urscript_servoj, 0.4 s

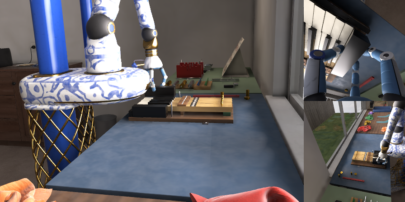R joints -74 30 -11 139 6 11 -30, 205 265 862, 7 -2 -100, 1 100 -2, 41, tips 0 -34 147, 20 16 144, -20 16 145. Torso joints 585. Base. Camera 534 -1157 1137, -23 95 -23, 97 23 -5
servoj([-1.2999, 0.5171, -0.1847, 2.4241, 0.1000, 0.1996, -0.5170])
rq_move(181)
set_thumb([0.000, -0.034, 0.147])
set_index([0.020, 0.016, 0.144])
set_middle([-0.020, 0.016, 0.145])
set_torso([0.585])
set_base([0.000, 0.000, 0.0000])

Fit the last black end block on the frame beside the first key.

servoj([-1.2607, 0.5997, -0.1447, 2.4143, 0.1089, 0.1160, -0.5245])
rq_move(207)
set_thumb([0.000, -0.020, 0.142])
set_index([0.016, 0.008, 0.141])
set_middle([-0.015, 0.008, 0.142])
